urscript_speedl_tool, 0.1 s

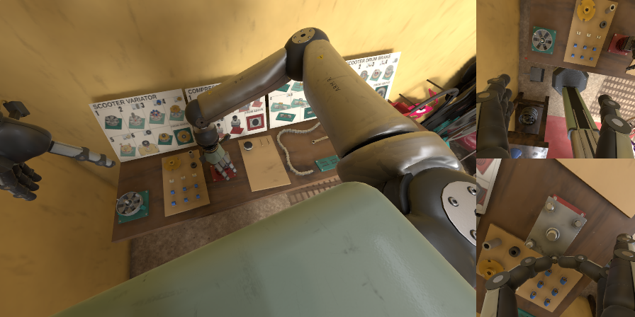R -98 605 370, 1 99 14, 78 8 -62, 7, tips 0 -14 129, 23 91 139, 0 11 130, -23 91 139. L -370 315 164, 0 100 0, 92 0 39, 126, tips 0 76 145, 23 -74 147, 0 -74 147, -23 -74 147. Base. Head -23 57. Camera 736, 0 84 54, 100 0 0

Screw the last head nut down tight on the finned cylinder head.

speedl(in_tool([-0.006, -0.001, 0.000, -0.02, 0.02, 2.07]), a=5) # right
rq_move(255) # right
set_thumb([0.000, -0.010, 0.006]) # right
set_index([0.000, 0.000, 0.000]) # right
set_middle([0.000, 0.014, 0.014]) # right
set_ring([0.000, -0.016, 0.014]) # right
speedl(in_tool([0.000, 0.000, 0.000, 0.00, 0.00, 0.00]), a=5) # left
rq_move(0) # left
set_thumb([0.000, 0.000, 0.000]) # left
set_index([0.000, 0.000, 0.000]) # left
set_middle([0.000, 0.000, 0.000]) # left
set_ring([0.000, 0.000, 0.000]) # left
set_base([0.000, 0.000, 0.00])
set_head([0.00, 0.00])
